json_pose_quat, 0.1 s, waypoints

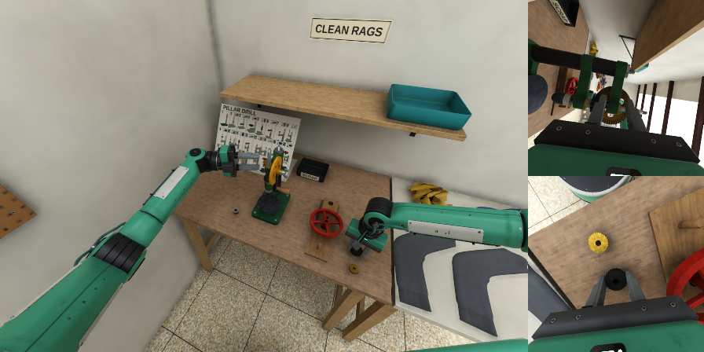R 465 -363 19, 0 0 -100, 67 75 0, 36. L 708 -29 243, -13 -99 1, 1 1 100, 36. Head -5 42. Camera 139 -9 692, 74 -6 -67, -9 -100 0
{"right": {"position": [0.465, -0.363, 0.019], "rotation": [0.000, 0.356, 0.934, 0.000], "gripper": 0.036}, "left": {"position": [0.708, -0.029, 0.243], "rotation": [0.709, 0.702, -0.042, -0.048], "gripper": 0.036}, "head": [-0.085, 0.734]}

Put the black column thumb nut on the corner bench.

{"right": {"position": [0.465, -0.363, 0.016], "rotation": [0.002, 0.355, 0.935, -0.001], "gripper": 0.000}, "left": {"position": [0.708, -0.029, 0.244], "rotation": [0.708, 0.703, -0.041, -0.048]}, "head": [-0.074, 0.733]}
